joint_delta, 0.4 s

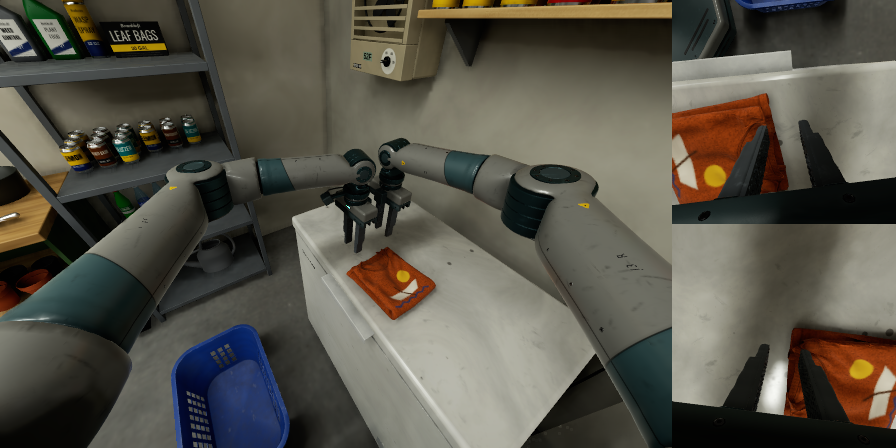R joints 91 8 -101 54 -83 81 93, 761 -52 101, 0 -1 -100, -74 -68 0, 38. L joints 86 16 -91 80 86 -87 17, 675 41 100, 0 0 -100, 73 68 0, 38. Torso joints 747. Base. Head 9 40. Camera 142 13 631, 75 11 -65, 15 -99 0

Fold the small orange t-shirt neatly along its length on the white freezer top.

R510505503510505509504500 L512499501503511494503500 T499 B500500500 E500500
